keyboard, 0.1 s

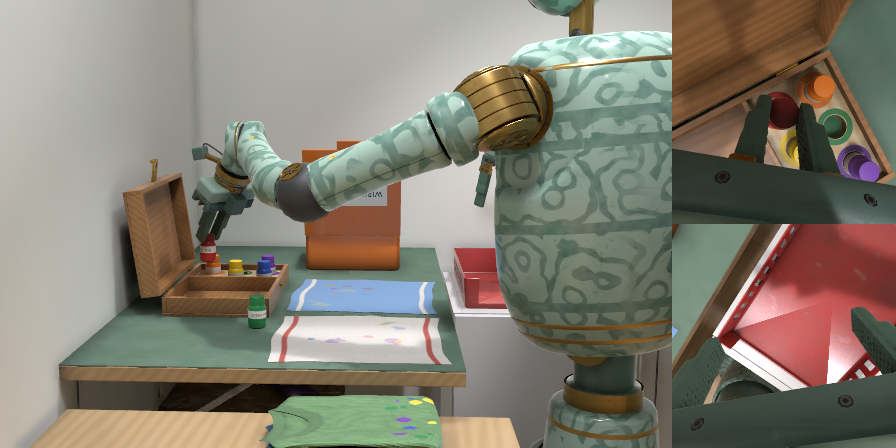R 339 244 1929, -18 97 18, 70 0 71, 110. L -244 287 1736, -39 85 35, 69 2 73, 23. Base. Camera 399, 0 15 99, 100 0 0

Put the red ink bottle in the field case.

L> f6 w1 x23
